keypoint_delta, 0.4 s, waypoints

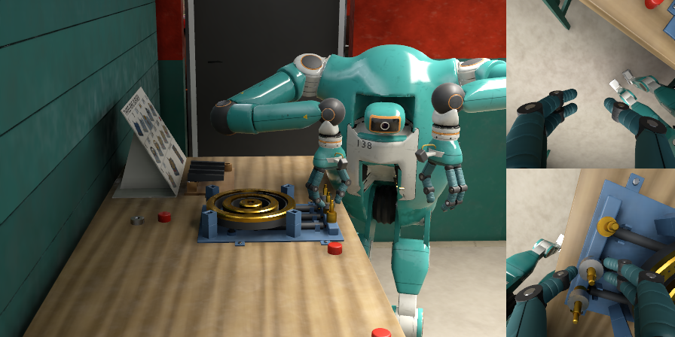R 198 564 1640, 0 100 -1, -92 0 -40, 37, tips 0 -28 145, 12 27 146, -12 27 146. L 426 491 1422, 0 100 0, -49 0 87, 38, tips 0 28 145, 12 -27 147, -12 -27 146. Base. Camera 628, 0 28 96, 100 0 0

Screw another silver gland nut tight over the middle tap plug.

R499495500464500537536499464t500499500i500500500m500500500 L500500500502500496498500503t500499500i500501500m500500500
